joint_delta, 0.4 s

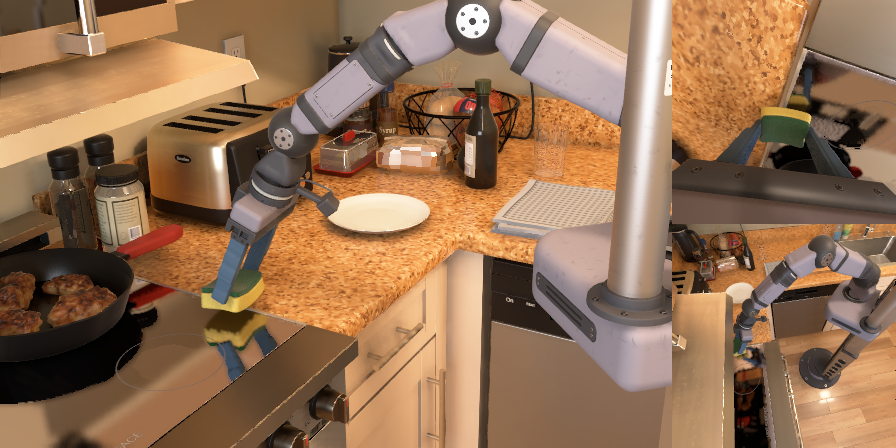R joints -54 53 76 -1 26 1, 435 510 54, 26 34 -90, -80 59 -1, 79. Torso joints 911. Camera -749 597 622, 91 -19 -38, -22 -97 -4

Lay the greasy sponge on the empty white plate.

R594473534548493414499
